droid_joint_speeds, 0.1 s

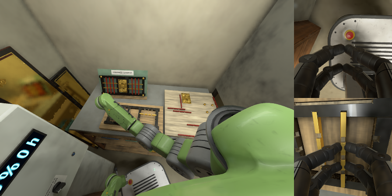R joints -32 12 44 50 126 125 13, 545 38 817, 17 -10 -98, -86 46 -20, 1, tips 18 -8 146, 18 9 146, -18 8 146, -18 -9 146. L joints -27 -34 3 88 18 -67 136, 159 157 492, 0 0 -100, 0 -100 0, 0, tips 18 9 146, 18 -4 146, -18 -6 146, -18 7 146. Torso joints 657. Base. Head -22 50. Camera 102 -30 1499, 59 -24 -77, -38 -92 0

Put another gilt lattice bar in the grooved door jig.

[0.22, 0.20, -0.06, -0.21, 0.30, 0.18, -0.22, 1.00, 0.000, 0.000, 0.000, 0.000, 0.000, 0.000, 0.000, 0.000, 0.000, 0.000, 0.000, 0.000, 0.00, 0.00, 0.00, 0.00, 0.00, 0.00, 0.01, 1.00, 0.000, 0.000, 0.000, 0.000, 0.000, 0.000, 0.000, 0.000, 0.000, 0.000, 0.000, 0.000, 0.000, 0.000, 0.000, 0.00, 0.00, 0.00]
